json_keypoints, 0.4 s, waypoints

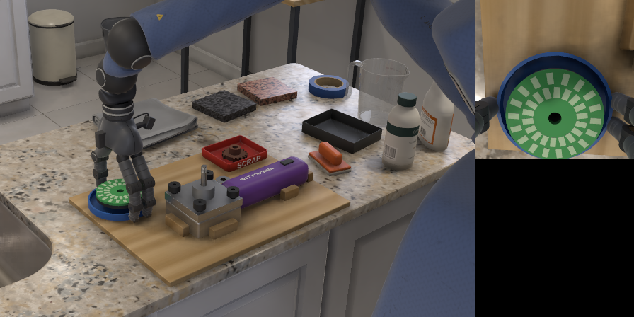R 807 117 951, 0 0 -100, -100 2 0, 124, tips 0 -75 177, 15 71 178, -15 71 178. Base. Camera -369 880 1784, 65 -60 -47, -66 -75 4
{"arm": {"points": [807.3, 116.5, 1071.0, 879.1, 115.4, 950.9, 735.0, 118.5, 951.2], "thumb": [0.0, -75.2, 176.9], "index": [15.2, 71.4, 178.3], "middle": [-15.2, 71.4, 178.4]}, "base": [0.0, 0.0, 0.000]}

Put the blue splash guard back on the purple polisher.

{"arm": {"points": [759.6, 84.1, 1179.9, 824.4, 83.3, 1059.9, 694.9, 86.1, 1060.0], "thumb": [0.0, -62.4, 178.3], "index": [15.2, 61.1, 179.4], "middle": [-15.2, 60.9, 179.5]}}
